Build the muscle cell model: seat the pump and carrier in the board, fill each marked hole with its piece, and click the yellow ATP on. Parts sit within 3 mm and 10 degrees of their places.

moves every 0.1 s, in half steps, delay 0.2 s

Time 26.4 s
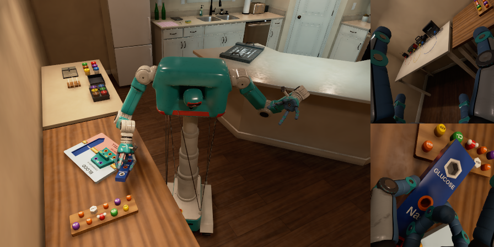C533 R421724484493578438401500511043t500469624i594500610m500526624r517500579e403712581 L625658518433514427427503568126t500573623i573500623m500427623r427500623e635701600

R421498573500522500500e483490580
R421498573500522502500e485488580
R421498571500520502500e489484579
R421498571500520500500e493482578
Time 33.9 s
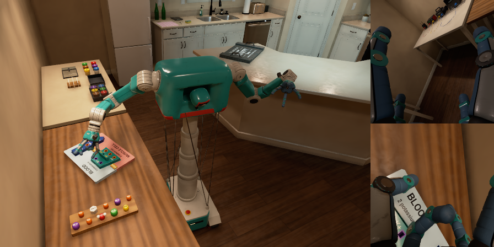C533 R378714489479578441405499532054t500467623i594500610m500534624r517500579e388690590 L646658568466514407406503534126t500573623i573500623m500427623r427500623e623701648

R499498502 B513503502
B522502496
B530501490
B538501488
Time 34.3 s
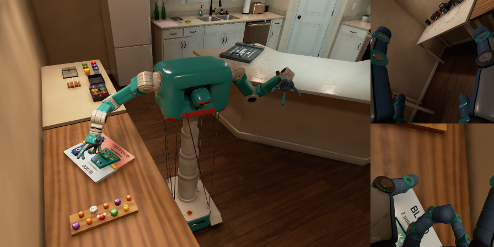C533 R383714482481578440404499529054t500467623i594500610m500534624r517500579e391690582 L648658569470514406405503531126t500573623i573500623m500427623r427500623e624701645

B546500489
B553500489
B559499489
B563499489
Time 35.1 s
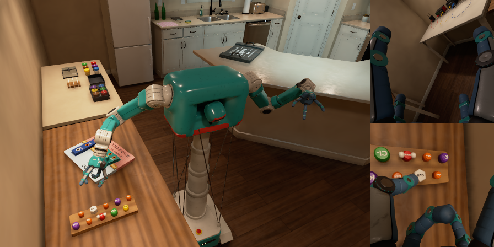C533 R401714439481578440404499529054t500467623i594500610m500534624r517500579e410690537 L666658524469514406405503532126t500573623i573500623m500427623r427500623e643701599

B564497497
R499496504500500500500 B561497499
B556497501
B550497503
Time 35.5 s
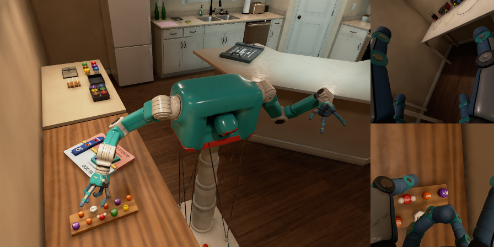C533 R409714417480578441405499531054t500467623i594500610m500534624r517500579e418690519 L676658498468514406406503533126t500573623i573500623m500427623r427500623e652701578

B543497505
B534497506
B525497506
B517497507
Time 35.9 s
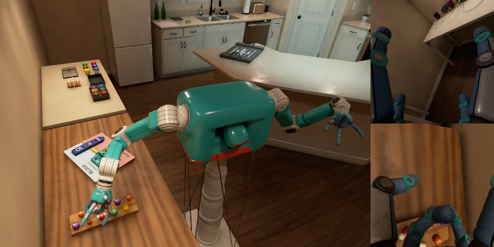C533 R417714395480578441405499531054t500467623i594500610m500534624r517500579e427690496 L684658475467514407406502534126t500573623i573500623m500427623r427500623e662701553

B508497506
R499498502 B501497502
B499498490
B499498476
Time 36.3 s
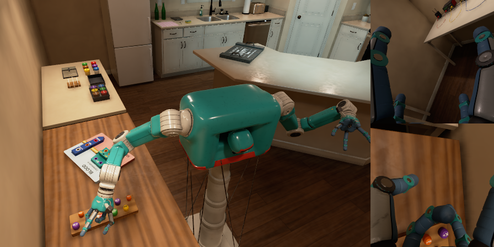C533 R420714389480578441405499531054t500467623i594500610m500534624r517500579e429690491 L687658469468515407406502533126t500573623i573500623m500427623r427500623e663701550

R500498500 B500498461
L500498494 B500498450
R499498502 L500498498 B499499442
B499498437
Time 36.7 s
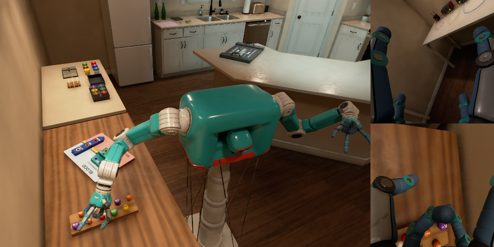C533 R412714399476578443407499538054t500467623i594500610m500534624r517500579e429690502 L684658460461514409408503540126t500573623i573500623m500427623r427500623e667701539

R499498502 B500497430
B500497424
L500498498 B499498421
B499497419
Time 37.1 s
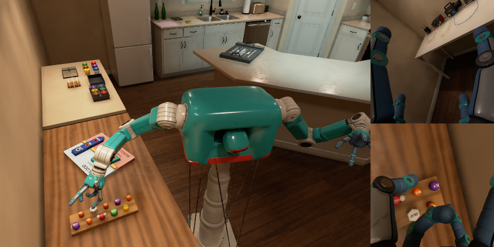C533 R399714423467578447414499552054t500467623i594500610m500534624r517500579e431690519 L677658440447514416416503554126t500573623i573500623m500427623r427500623e672701523

L500498500 B500496418
B500497418
B499497421
B500496425
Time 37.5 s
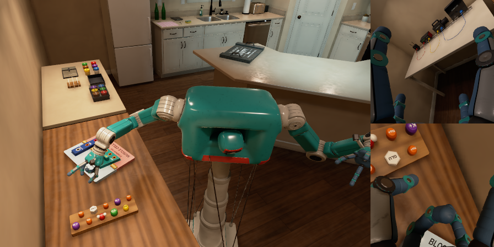C533 R385714464455578457430499572054t500467623i594500610m500534624r517500579e443690553 L658658410427514433432503574126t500573623i573500623m500427623r427500623e675701487

B500495431
B500496439
B500496446
B500495454
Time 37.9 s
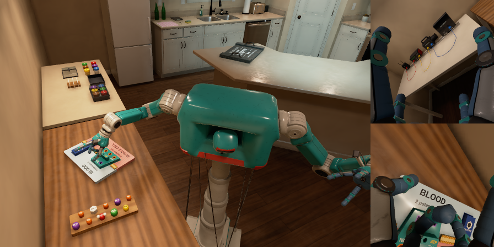C533 R383714499447578467447499585054t500467623i594500610m500534624r517500579e457690573 L639658390415514449449503586126t500573623i573500623m500427623r427500623e671701463

R500498498 L500498500 B500495465
B500495476
R500498498 L502498501 B500495487
R501496498 L507498502
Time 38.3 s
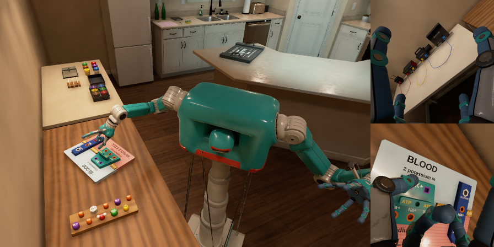C533 R384714519443578474457499590054t500467623i594500610m500534624r517500579e465690582 L625658380410514460460503591126t500573623i573500623m500427623r427500623e667701451

R500498498 L502498501
hold
hold
hold
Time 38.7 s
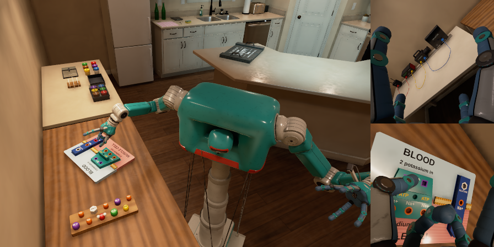C533 R385714521443578475459499591054t500467623i594500610m500534624r517500579e466690583 L624658379409514461461503592126t500573623i573500623m500427623r427500623e667701450

B500500500
R500502492
R500512475500496498500
R503522452497492497500
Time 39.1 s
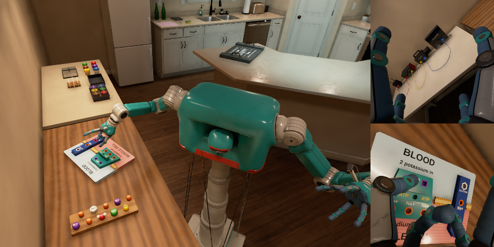C533 R385714521443578475459499591054t500467623i594500610m500534624r517500579e465690582 L624658379409514461461503592126t500573623i573500623m500427623r427500623e667701449

R504530427495488495500e477536456
R507536403494484493500e469544442
R512538382496478493500e462544431
R521534367497474497500e460542421
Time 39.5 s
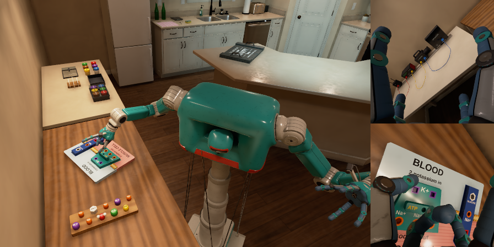C533 R386720508448579469452503588054t500467623i594500610m500534624r517500579e460697573 L624658379409514461461503592126t500573623i573500623m500427623r427500623e667701449

R526526357498474499500e460538413
R533516352498472500500e458532407
R536506353499470502500
R539498365501472504500
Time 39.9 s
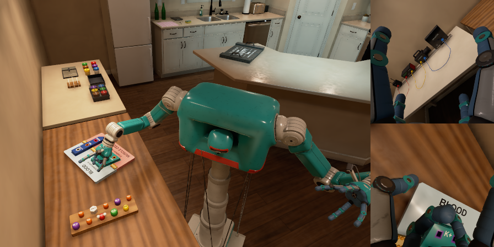C533 R390728477457580458436506577054t500467623i594500610m500534624r517500579e451705554 L624658379409514461461503592126t500573623i573500623m500427623r427500623e667701450

R539490381501474506500
R535486401500478506500
R528486423500482506500
R520488448501488506500e485496465
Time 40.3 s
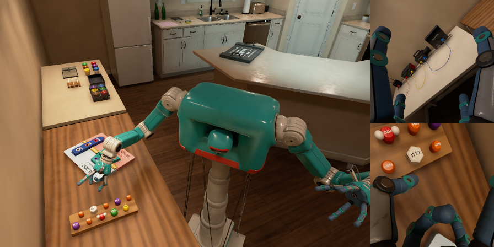C533 R398727448463579450422503562054t500467623i594500610m500534624r517500579e444708536 L624658379409514461461503592126t500573623i573500623m500427623r427500623e667701450

R512492474501494504500
R504496493
hold
hold
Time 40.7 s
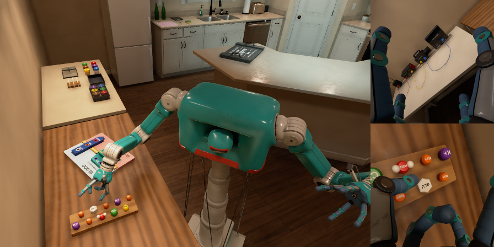C533 R402726438464578448417499556054t500467623i594500610m500534624r517500579e442708531 L624658379409514461461503592126t500573623i573500623m500427623r427500623e667701450

R497516505
R494536508500500498500
R493540506
R493534506
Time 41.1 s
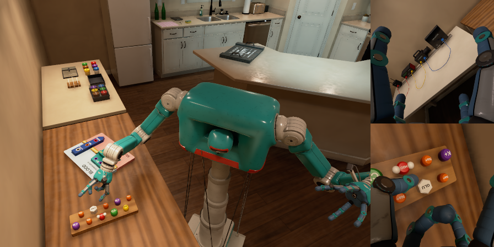C533 R402729439465578448417500556054t500467623i594500610m500534624r517500579e443708532 L624658379409514461461503592126t500573623i573500623m500427623r427500623e667701450

R497520505
hold
R500498500
hold
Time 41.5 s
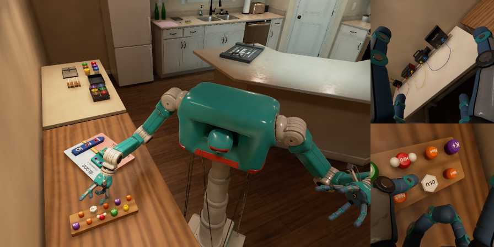C533 R401735440465578448417500556054t500467623i594500610m500534624r517500579e445709533 L624658379409514461461503592126t500573623i573500623m500427623r427500623e667701450

Rt500508500m500491500
hold
Rt500507500
hold
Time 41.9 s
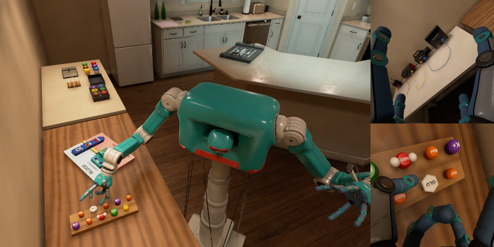C533 R401735440465578448417500556051t500468623i594500610m500533624r517500579e445709533 L624658379409514461461503592126t500573623i573500623m500427623r427500623e667701450

hold
hold
hold
hold
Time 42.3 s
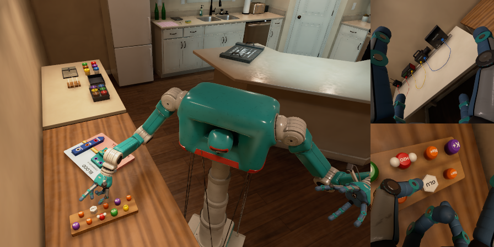C533 R401735440465578448417500556037t500475623i594500610m500525624r517500579e445709533 L624658379409514461461503592126t500573623i573500623m500427623r427500623e667701450

hold
hold
R495506495
R490514486
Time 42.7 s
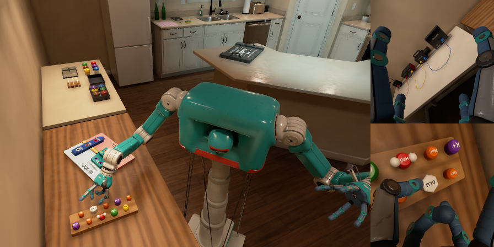C533 R401735440465578448417500556037t500475623i594500610m500525624r517500579e445709533 L624658379409514461461503592126t500573623i573500623m500427623r427500623e667701450

R489522482
R487528483
R491530488
R494530493
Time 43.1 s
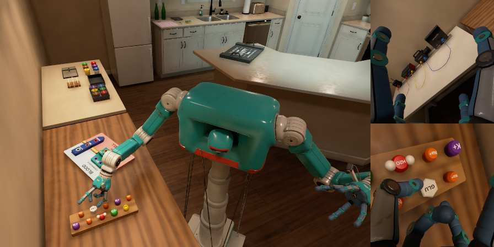C533 R399739437465578448417500556037t500475623i594500610m500525624r517500579e445710529 L624658379409514461461503592126t500573623i573500623m500427623r427500623e667701450

R497526497
R500518498
R500508500
hold
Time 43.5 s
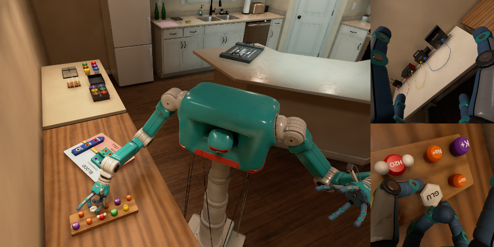C533 R397745435465578448417500556037t500475623i594500610m500525624r517500579e446711528 L624658379409514461461503592126t500573623i573500623m500427623r427500623e667701450

hold
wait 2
Rt500505500m500493500
hold
hold
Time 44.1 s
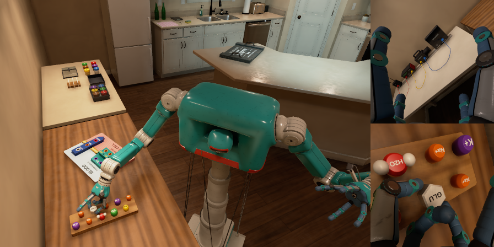C533 R397746435465578448417500556036t500475623i594500610m500525624r517500579e446711528 L624658379409514461461503592126t500573623i573500623m500427623r427500623e667701450

hold
Rt500503500m500497499
Rt500504499m500495498
Rt500505499m500494497
Rt500506498m500493496
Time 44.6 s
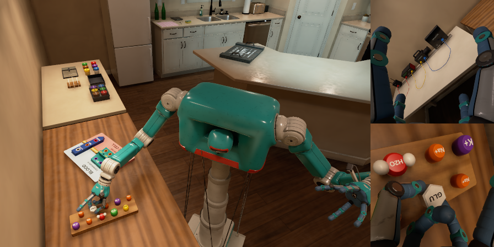C533 R397746435465578448417500556027t500479624i594500610m500520624r517500579e446711528 L624658379409514461461503592126t500573623i573500623m500427623r427500623e667701450

Rt500506497m500492495
Rm500491495
hold
hold
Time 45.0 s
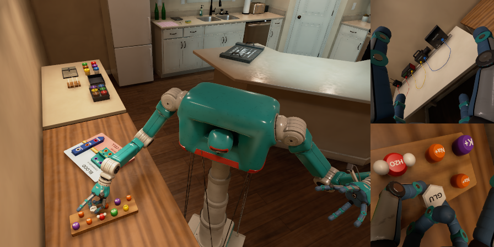C533 R397746435465578448417500556026t500480623i594500610m500519623r517500579e446711528 L624658379409514461461503592126t500573623i573500623m500427623r427500623e667701450

hold
hold
R500474502e486492503
R499450504
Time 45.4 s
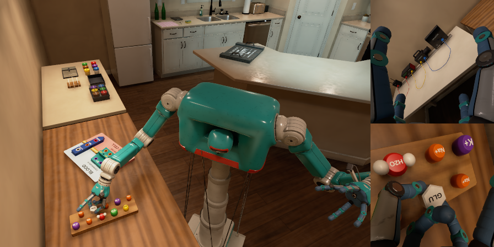C533 R397746435465578448417500556026t500480623i594500610m500519622r517500579e446711528 L624658379409514461461503592126t500573623i573500623m500427623r427500623e667701450

R488442526500506500500
R475446549500516500500
R462466571500524500500
R453486586500528500500
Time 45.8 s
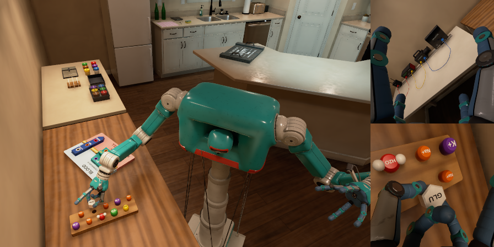C533 R395737439463578449419500559026t500480623i594500610m500519622r517500579e444709530 L624658379409514461461503592126t500573623i573500623m500427623r427500623e667701450

R450496591500530500500
R450498591500530500500e512494547
R450498591500530500500e511492545
R451498593500530500500e512494540
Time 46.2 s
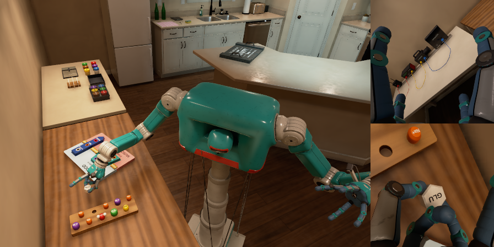C533 R384734460452578460436500577026t500480623i594500610m500519622r517500579e446708542 L624658379409514461461503592126t500573623i573500623m500427623r427500623e667701450

R451498593500530500500e511494536
R450498591500530500500e510494531
R448498591500530500500e509492527
R449500593500530502500e506492523
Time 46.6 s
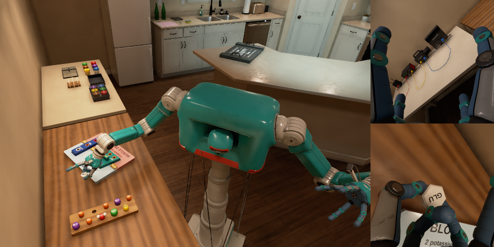C533 R373734481444578471455501589026t500480623i594500610m500519622r517500579e448706550 L624658379409514461461503592126t500573623i573500623m500427623r427500623e667701449

R450498591500530502500e503492520
R450498591500530500500
R450498591500530500500
R450498591502530500500
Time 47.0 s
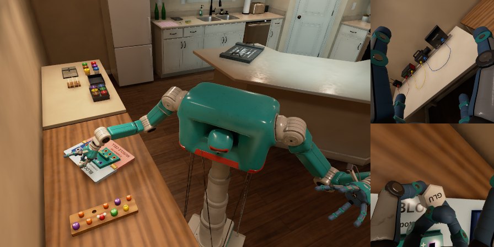C533 R363734499439577483474501597026t500480623i594500610m500519622r517500579e449705554 L624658379409514461461503592126t500573623i573500623m500427623r427500623e667701450

R450498591502532500500
R448498591500532500500e485486508
R450498591500530500500e482482509
R453498586500528502500e480484503
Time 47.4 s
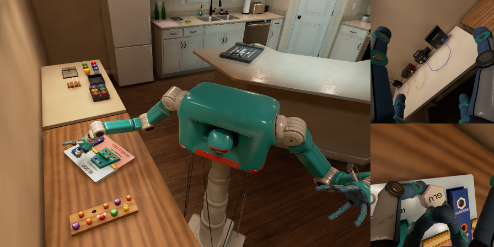C533 R352734520437578498497500600026t500480623i594500610m500519622r517500579e448703556 L624658379409514461461503592126t500573623i573500623m500427623r427500623e667701450

R460496572500524502500
R468496555500518500500
R482496529500510500500
R496498509
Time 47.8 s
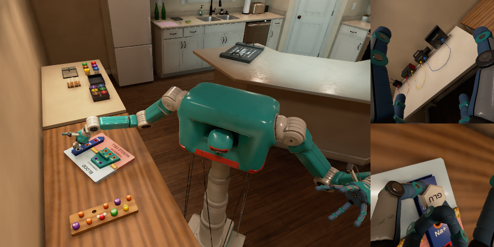C533 R341733539438578511518501598026t500480623i594500610m500519622r517500579e443699556 L624658379409514461461503592126t500573623i573500623m500427623r427500623e667701449

hold
hold
R502506500498496499500
R504514501494494500500
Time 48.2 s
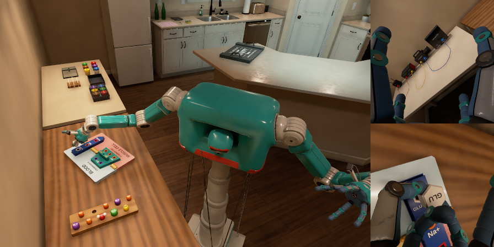C533 R341733540438577512520501598026t500480623i594500610m500519622r517500579e442698556 L624658379409514461461503592126t500573623i573500623m500427623r427500623e667701449

R505518503494496500500
R505518503496498499500
R502514501
R500510500
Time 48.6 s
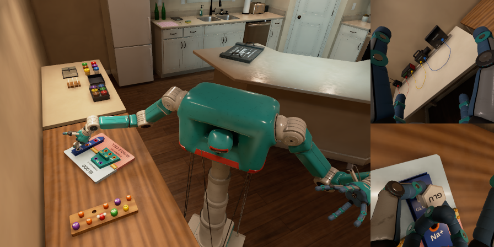C533 R342737540438578507517504598026t500480623i594500610m500519622r517500579e444699557 L624658379409514461461503592126t500573623i573500623m500427623r427500623e667701450

R500506498
R500506500
R500506500
R500506500
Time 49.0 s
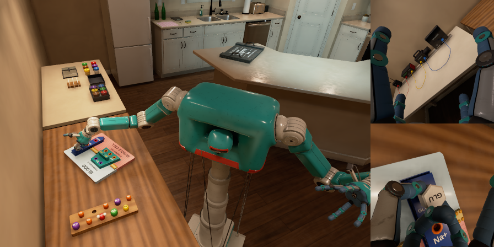C533 R342740540438578507517504598026t500480623i594500610m500519622r517500579e444700556 L624658379409514461461503592126t500573623i573500623m500427623r427500623e667701450

hold
Rt500501500m500499501
Rm500499502
Rm500497502
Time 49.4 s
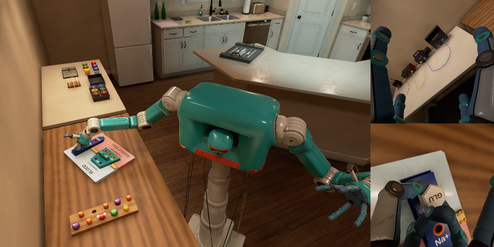C533 R342741540438578507517504598026t500480623i594500610m500519622r517500579e444700556 L624658379409514461461503592126t500573623i573500623m500427623r427500623e667701450

R500498500t500502500m500495501
R500504500m500493500
R500508500t500503499m500492497
hold
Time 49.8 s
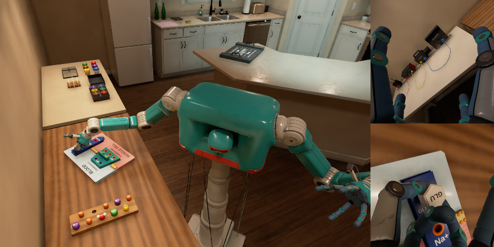C533 R342741540438578507517504598027t500479624i594500610m500520626r517500579e444700556 L624658379409514461461503592126t500573623i573500623m500427623r427500623e667701450

R500502500
R500500500
hold
Rt500494500m500506500
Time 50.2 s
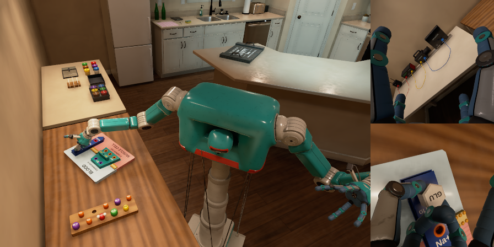C533 R342742540438578507517504598026t500479624i594500610m500519625r517500579e444701555 L624658379409514461461503592126t500573623i573500623m500427623r427500623e667701450

Rt500489500m500511500
Rt500486499
Rt500495500m500507500
R500498500t500503500m500500499
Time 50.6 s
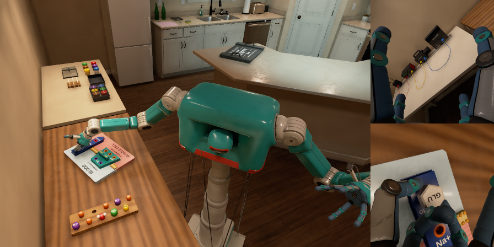C533 R342742540438578507517504598043t500470624i594500610m500526625r517500579e444701555 L624658379409514461461503592126t500573623i573500623m500427623r427500623e667701450

Rt500507500m500497499
Rt500506500m500497499
hold
hold
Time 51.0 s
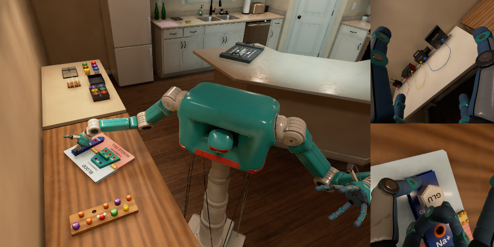C533 R342742540438578507517504598039t500473624i594500610m500526624r517500579e444701555 L624658379409514461461503592126t500573623i573500623m500427623r427500623e667701450

hold
R500476500
R503456495500498500500
R519456469500488500500
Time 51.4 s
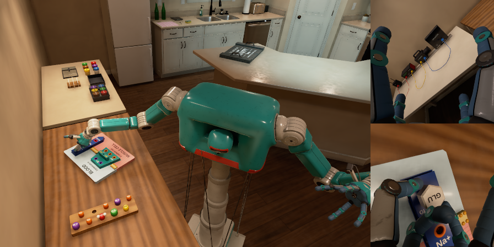C533 R342741540438578507517504598037t500475624i594500610m500525624r517500579e444700556 L624658379409514461461503592126t500573623i573500623m500427623r427500623e667701450

R539468443500480500500e518502516
R552482425502474500500e524508515
R556494418502472501500e524514506
R555500416500472502500e523516502
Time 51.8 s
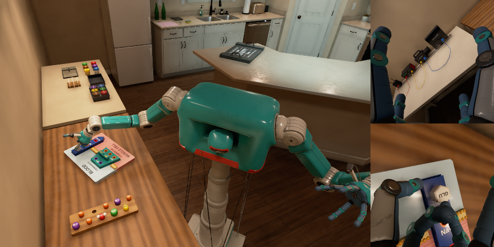C533 R349734529438578499503504600037t500475624i594500610m500525624r517500579e447701559 L624658379409514461461503592126t500573623i573500623m500427623r427500623e667701450

R555500416500470500500e518512500
R555498416500470500500e516510496
R555498416500470500500e513510493
R555500416500472500500e508510490
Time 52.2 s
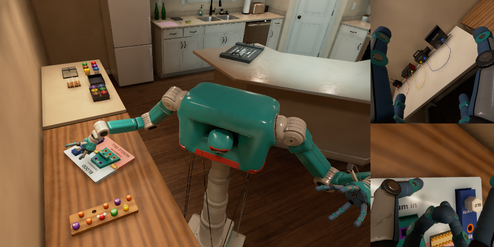C533 R361734510439578486481503598037t500475624i594500610m500525624r517500579e452704559 L624658379409514461461503592126t500573623i573500623m500427623r427500623e667701450

R555500416500472500500
R555498416500470500500
R555498414500470500500
R555498416502470501500
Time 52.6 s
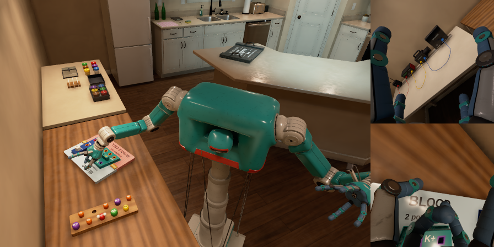C533 R373734491443578473460502592037t500475624i594500610m500525624r517500579e453706556 L624658379409514461461503592126t500573623i573500623m500427623r427500623e667701450

R555498416502472501500e491506480
R555498416500472500500
R553498417500470500500
R555498416500470500500
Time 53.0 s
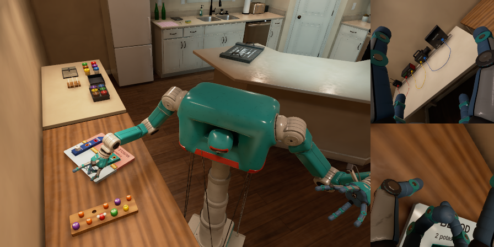C533 R386734471450578462441501581037t500475624i594500610m500525624r517500579e452708550 L624658379409514461461503592126t500573623i573500623m500427623r427500623e667701450

R555498416500470500500
R555500416500470500500
R553500417500472500500e483504455
R553498417500472500500e482502451
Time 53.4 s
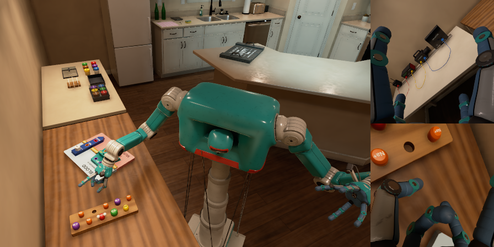C533 R398735452460578452424500565037t500475624i594500610m500525624r517500579e449710541 L624658379409514461461503592126t500573623i573500623m500427623r427500623e667701450

R553498421500472502500e486502450
R545498433500476500500
R535498448500482500500
R518498473500490500500
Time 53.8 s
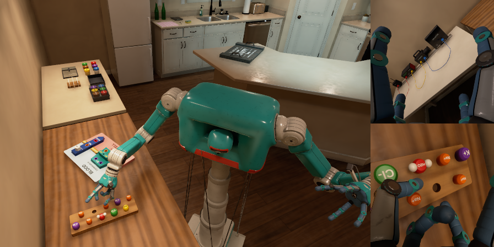C533 R409735435470578445412500548037t500475624i594500610m500525624r517500579e446710531 L624658379409514461461503592126t500573623i573500623m500427623r427500623e667701450

R504498493
hold
hold
hold
hold
